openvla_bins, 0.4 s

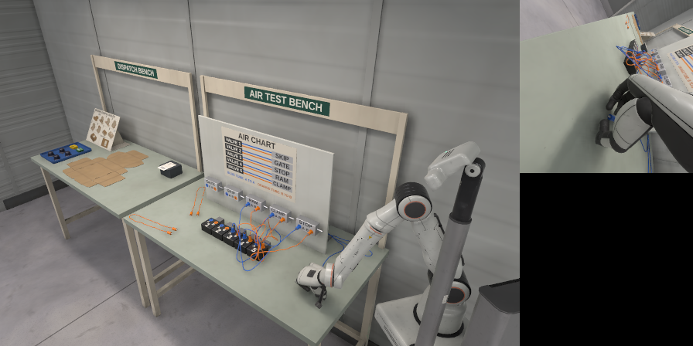R 237 530 1587, 28 66 70, -77 -28 57, 14, tips 24 42 154, 24 92 157, 9 61 105, -14 57 93, -30 56 84. Base. Camera 2063, -2 -89 -46

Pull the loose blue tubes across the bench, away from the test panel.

128 115 121 128 128 128 26 128 128 128 128 128 128 128 128 128 128 128 128 128 128 128 128 128 128
